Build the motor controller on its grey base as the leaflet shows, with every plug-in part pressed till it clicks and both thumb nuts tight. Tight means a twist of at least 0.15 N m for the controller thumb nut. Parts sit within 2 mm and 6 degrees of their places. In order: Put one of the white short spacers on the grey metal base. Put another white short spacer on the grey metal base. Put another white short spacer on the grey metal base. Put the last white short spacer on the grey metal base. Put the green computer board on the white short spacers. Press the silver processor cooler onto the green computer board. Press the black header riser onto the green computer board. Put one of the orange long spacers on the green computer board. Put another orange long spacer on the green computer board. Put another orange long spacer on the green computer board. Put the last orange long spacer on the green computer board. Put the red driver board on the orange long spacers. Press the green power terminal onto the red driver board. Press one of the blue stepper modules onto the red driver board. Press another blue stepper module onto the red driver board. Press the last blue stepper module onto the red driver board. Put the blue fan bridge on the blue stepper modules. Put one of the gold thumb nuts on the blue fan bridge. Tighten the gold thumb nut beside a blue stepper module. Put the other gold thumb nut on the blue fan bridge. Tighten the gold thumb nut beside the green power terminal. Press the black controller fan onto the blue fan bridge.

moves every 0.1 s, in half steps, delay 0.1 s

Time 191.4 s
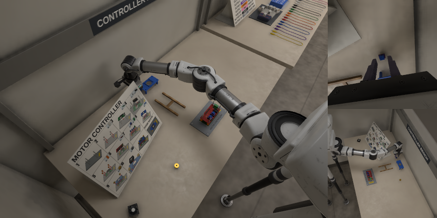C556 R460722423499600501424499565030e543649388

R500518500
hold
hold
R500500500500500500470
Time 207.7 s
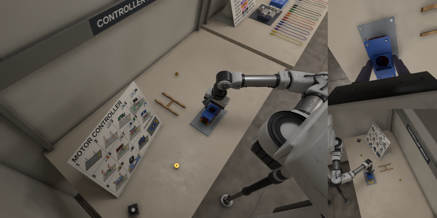C556 R567713392501600500422501563057e653637370

hold
hold
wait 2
R500472500
R498442504500500500473
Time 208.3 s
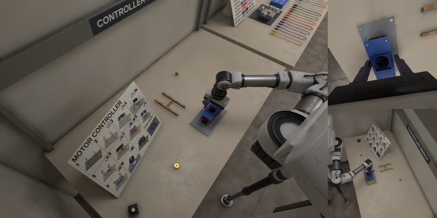C556 R567713392501600500422501563065e653637370

R491426521
R480428544
R465460570
R453496590500498500500e446510554
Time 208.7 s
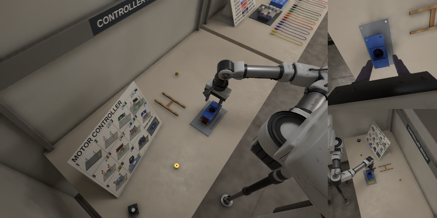C556 R564698397501600500422501563050e651629372

R448516597
R450520598500498500500
R450520598
R450518598503496500500
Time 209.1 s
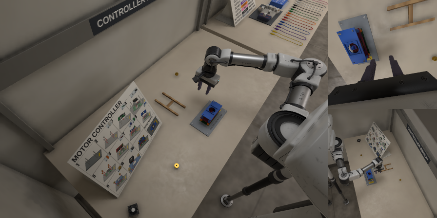C556 R553699417501600499421501562038e637632383

R450518601
R450520601
R451520600501498502500
R451520600
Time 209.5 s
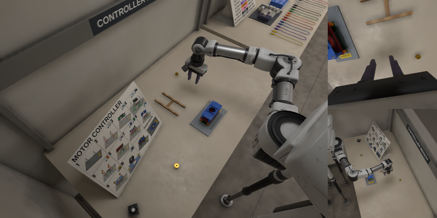C556 R542703438501600500420501560038e620635393

R451520600503498500500
R450522598
R455530591503498500500
R458540583
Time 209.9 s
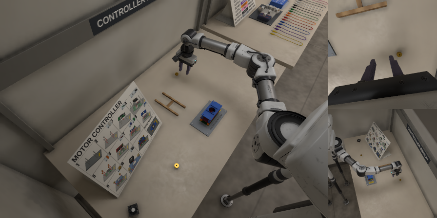C556 R531707459500600499420500559038e598640399

R470548560
R483550536503498500500
R494538518
hold
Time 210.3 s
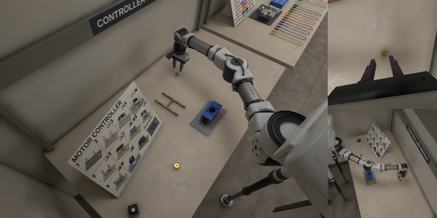C556 R523716472500600500419500559038e576646399

hold
hold
hold
R500526503
